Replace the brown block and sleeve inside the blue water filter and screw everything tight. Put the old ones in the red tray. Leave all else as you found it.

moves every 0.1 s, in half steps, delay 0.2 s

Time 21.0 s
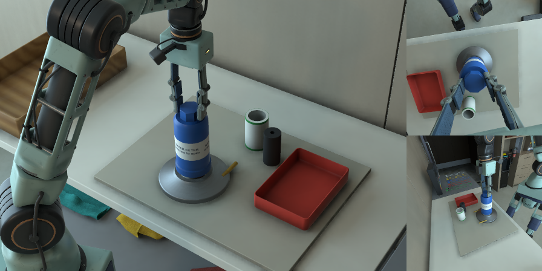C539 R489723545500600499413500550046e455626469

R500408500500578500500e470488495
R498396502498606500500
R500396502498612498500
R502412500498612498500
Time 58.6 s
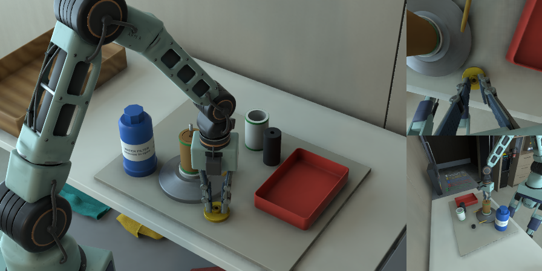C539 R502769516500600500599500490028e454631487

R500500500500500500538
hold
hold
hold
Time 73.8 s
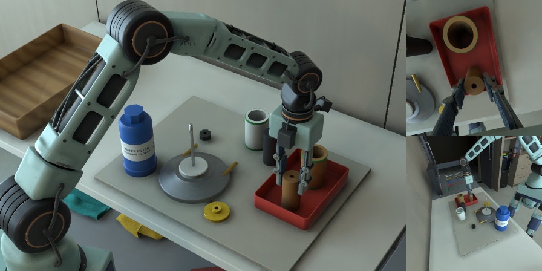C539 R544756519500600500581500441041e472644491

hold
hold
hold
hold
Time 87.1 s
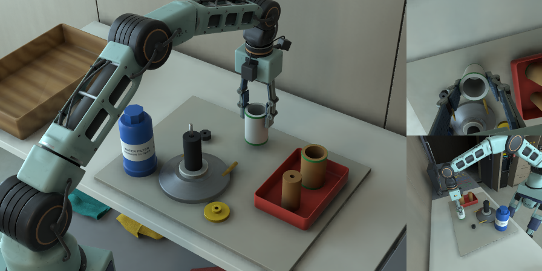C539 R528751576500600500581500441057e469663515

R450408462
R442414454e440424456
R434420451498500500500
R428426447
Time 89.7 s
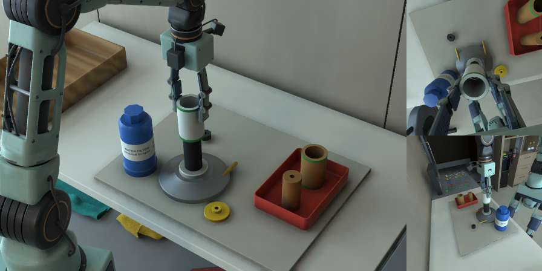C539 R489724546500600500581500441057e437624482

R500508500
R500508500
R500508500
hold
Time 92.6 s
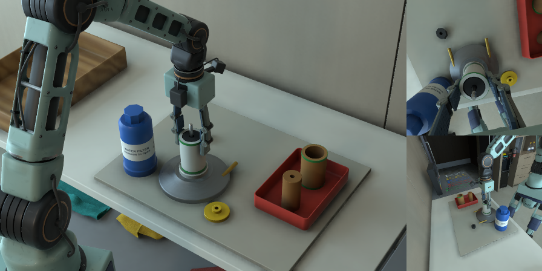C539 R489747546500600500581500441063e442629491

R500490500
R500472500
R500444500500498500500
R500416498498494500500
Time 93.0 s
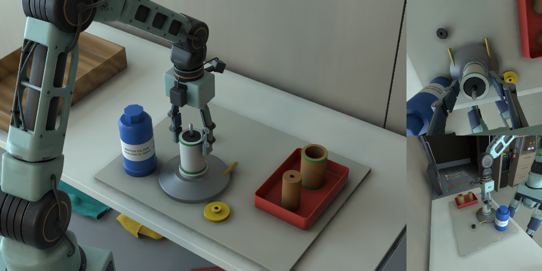C539 R489746546500600500581500441072e441628490

R502408498500490500500
R502420496500484500500
R509440482498482500500
R518458457498480500500
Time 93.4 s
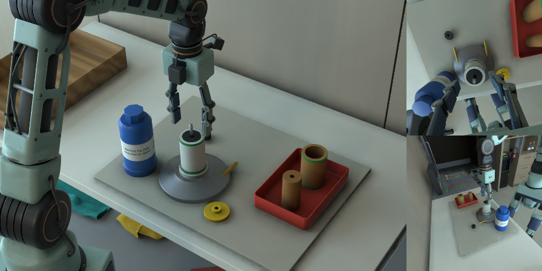C539 R489730546500600500583500445071e438625484

R529482433500480502500
R537512415500480502500
R537542417500480500500
R531566427500480500500
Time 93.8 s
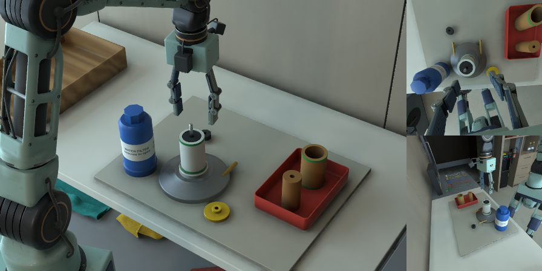C539 R494721535500600500591500460072e437622475

R526588439500480500500
R520598457500480500500
R513604471500480498500
R505604484500482498500
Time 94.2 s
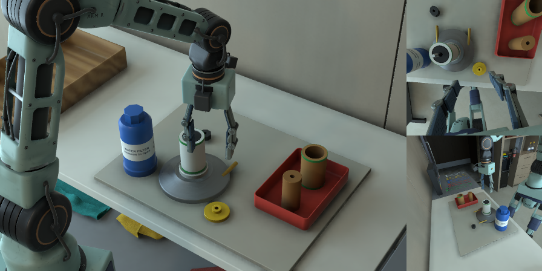C539 R500735521500600500596501473071e439622474

R502592492500484500500
R500564498500488500500
R500538500500492498500
R500514500
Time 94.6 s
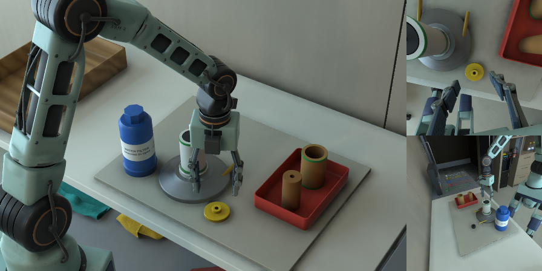C539 R502757516500600500599500486071e448627482

R498502500500500500500
hold
hold
hold
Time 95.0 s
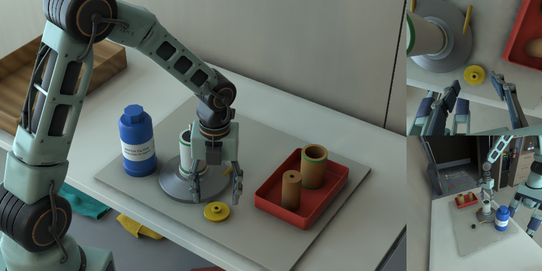C539 R502762516500600500599500490071e451628484

R500514500500500500470
R500526500
R500530500
R500528498
R500516500
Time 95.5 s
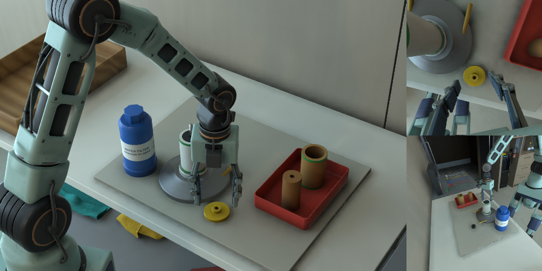C539 R502765516500600500599500490059e453630486

R500506500
R500500500
hold
R500500500500500500460
R500500500500500500460
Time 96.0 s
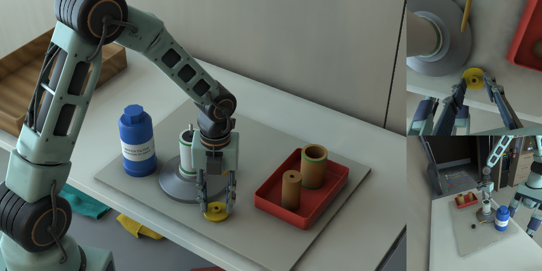C539 R502768516500600500599500490042e454631487

R500500500500500500460
hold
hold
hold
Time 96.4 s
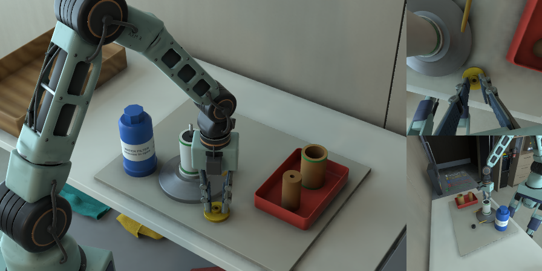C539 R502768516500600500599500490021e454631487

R500496500
R500478500
R500452500
R498420504
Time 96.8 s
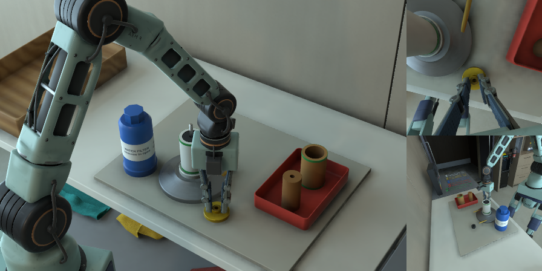C539 R502768516500600500599500490021e453630486

R496396510
R491388522
R485386535
R478394549
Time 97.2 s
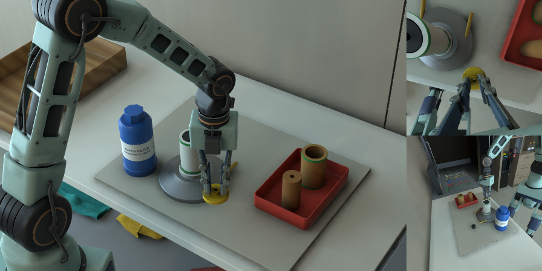C539 R501749518500600500599500490021e443624477

R472404563
R467416579
R463436583
R467466579
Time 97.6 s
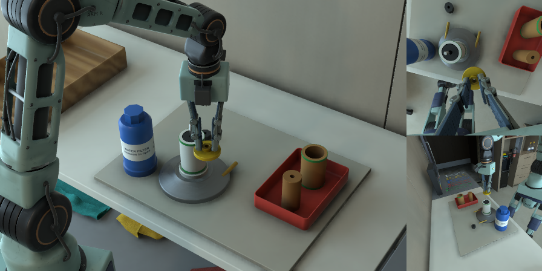C539 R496726529500600500599500489021e437622474

R474500563500500500500
R483526537
R493536516
R498524502
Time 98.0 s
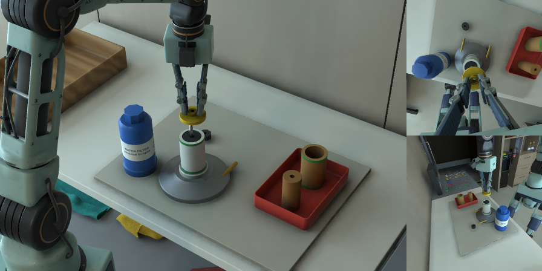C539 R489721545500600499599500490021e438624481

hold
hold
hold
hold
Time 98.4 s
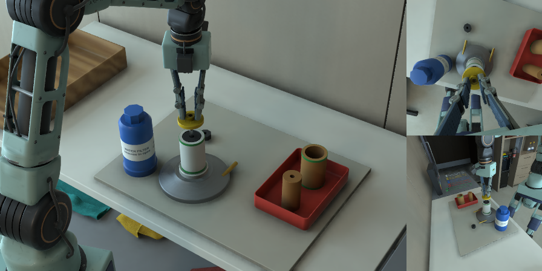C539 R489725546500600500599500490021e438624481

R500502500
R500504500
R500506500
R500508500
R500508500
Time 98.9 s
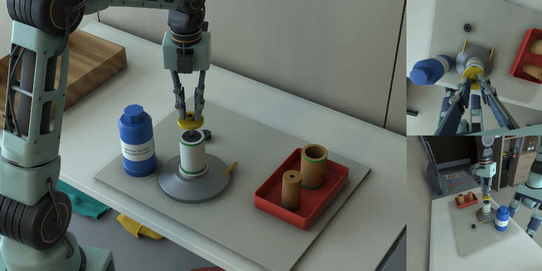C539 R489726546500600500599500490021e438624482

R500508500
R500506500
R500506500
R498504500
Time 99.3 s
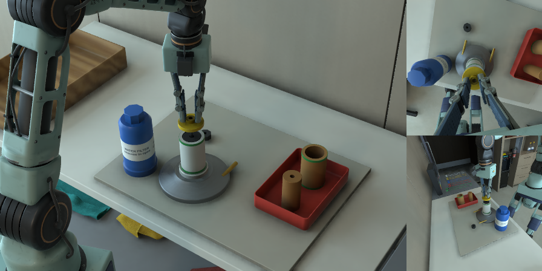C539 R489727546500600500599500490021e439624482

hold
R500500500
hold
R500502500
R500512500
R500524500
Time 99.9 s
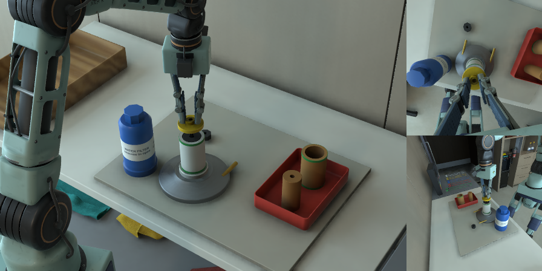C539 R489728546500600500599500490021e439624482

R500532500
R500530500
R500522500
R500512500
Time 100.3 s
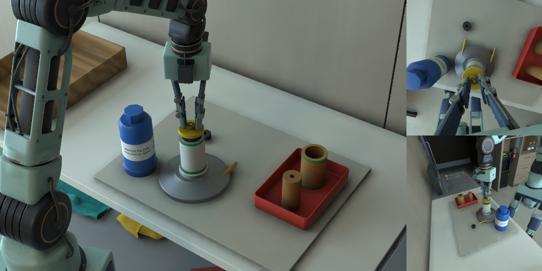C539 R489734546500600500599500490021e440625484

hold
R500504500
hold
hold
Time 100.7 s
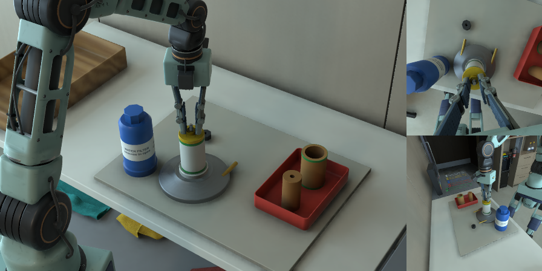C539 R489735546500600500599500490021e440626485

R500500500
hold
hold
hold
R500500500500500500529
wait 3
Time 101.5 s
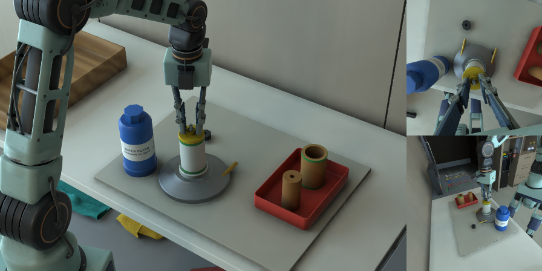C539 R489736546500600500599500490033e440626485

hold
hold
R500494500
R500476500
R500458502
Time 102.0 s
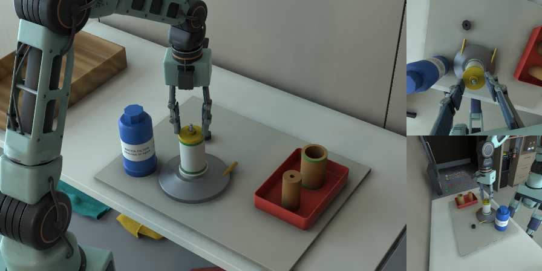C539 R489735546500600500599500490050e440626485

R500440504
R503440516500498500500
R507462536500496500500
R512494560498496500500
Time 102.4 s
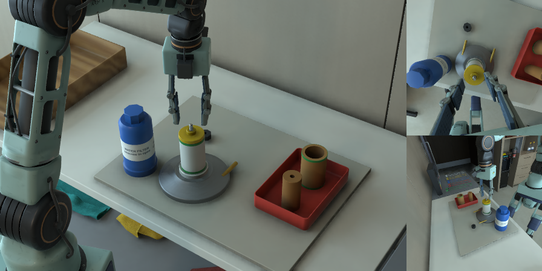C539 R489725547500600500599500490050e439624482

R517526581498496500500
R520550591500496500500
R517564587502496500500
R515576581502496500500
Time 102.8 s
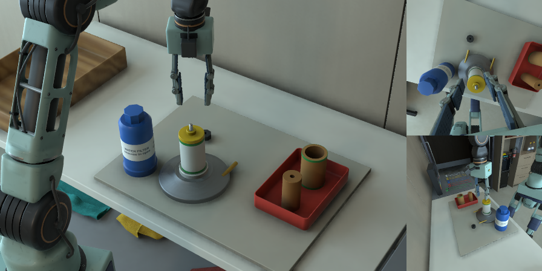C539 R492725561500600499600500493050e445632495

R513586570502496500500
R510594560
R510600544502496500500
R507592528
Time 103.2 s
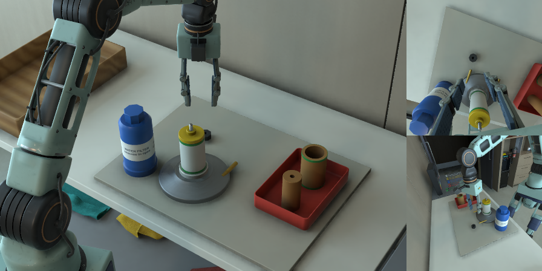C539 R495743578500600499600500496050e452646511

R502574512502498498500
R500544504
R500518500
R500506498502500500500
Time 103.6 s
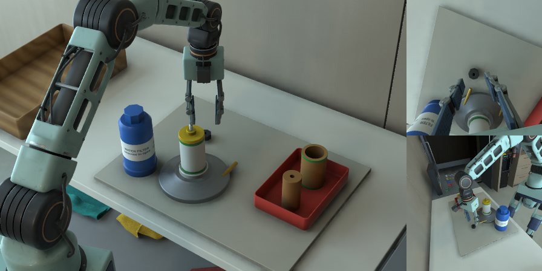C539 R496761583500600499600500498050e454654517

R500500498
hold
hold
R500516500
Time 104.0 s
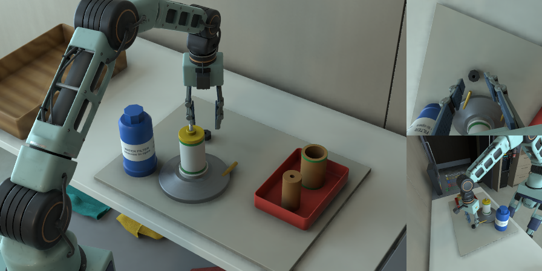C539 R496762583500600500600500498050e455653516

R500534500
R498542500
R498536500
R498522500
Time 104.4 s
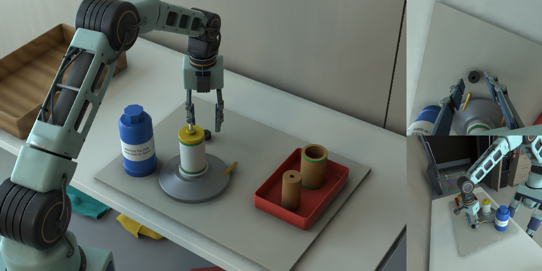C539 R496767583500600500600500498050e455656518

hold
hold
hold
hold
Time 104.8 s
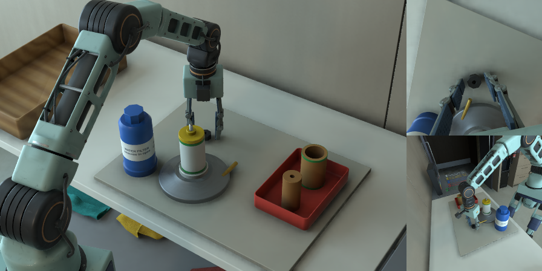C539 R496770583500600500600500498050e456657519

R502500500500500500460
R502500500500500500460
R500500500500500500460
R500500500500500500462
hold
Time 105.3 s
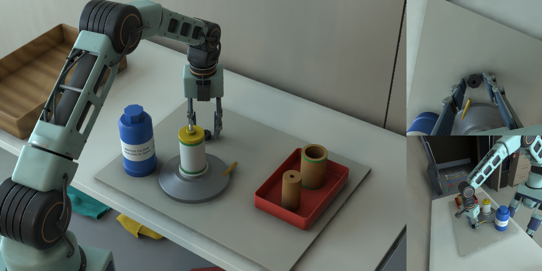C539 R496770583500600500600500498031e456657519

R500500500
R500490500
R500472500
R500444500500486500500
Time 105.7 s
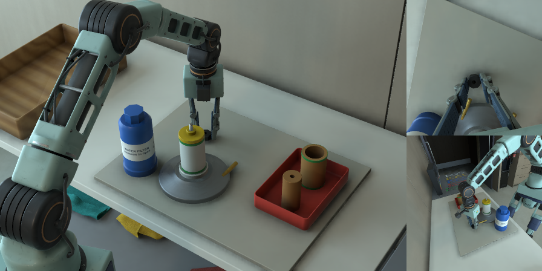C539 R496770583500600500600500498029e456657518

R498416498500460500500
R498398488500432500500
R495396472500406502500
R492402456500390502500
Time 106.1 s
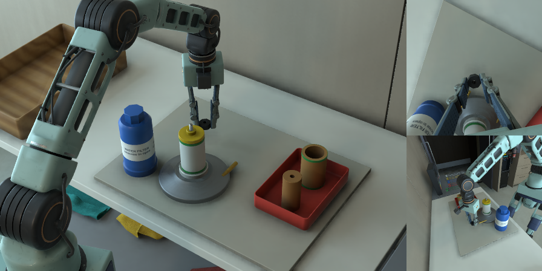C539 R496756583501600500598499519028e455649512

R490408444500386502500
R487412432500382502500
R485424425500386500500
R485438419500388500500
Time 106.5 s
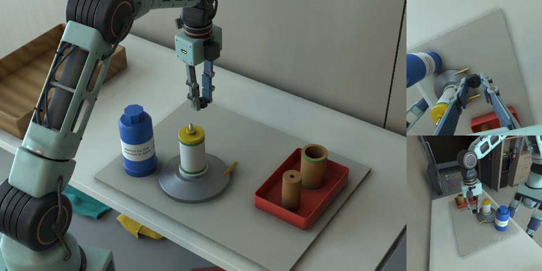C539 R494734572500600501552499586028e454636496

R483448411498386502500
R485470417498384502500
R488500436500386502500
R490518460498402502500
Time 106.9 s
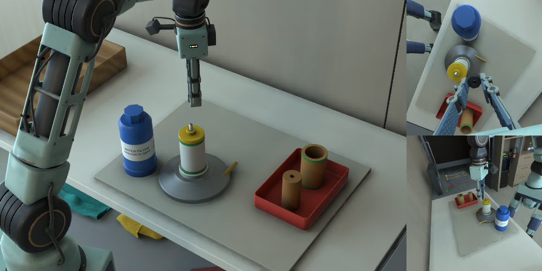C539 R490721554501600501468500595028e448626478

R495522482498438502500
R500522494500460500500e539508480
R502522498500468500500e567516465
R504512498502478500500e553514472
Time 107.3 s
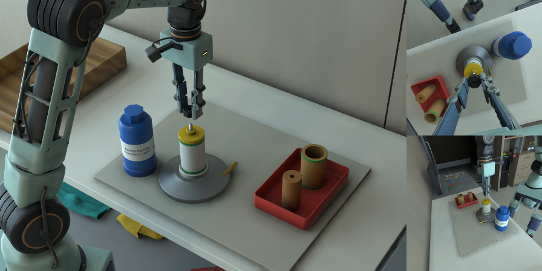C539 R489725546500600499419500558028e451625473

Re520506487
hold
hold
hold
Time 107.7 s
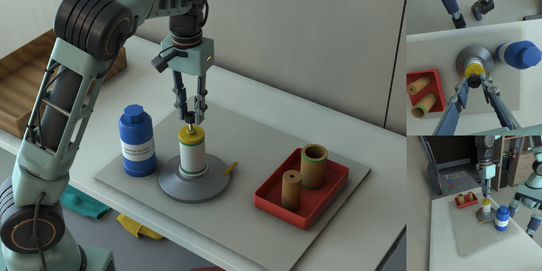C539 R489727546500600500412500547028e458627469

hold
R500502502
R500506502
R500510500
R500512500
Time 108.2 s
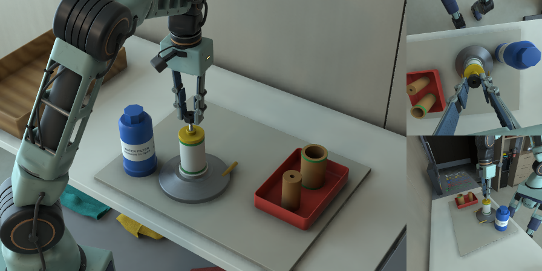C539 R489727546500600500412500547028e458627470

R500512500
R500510500
R500510500
R500510500
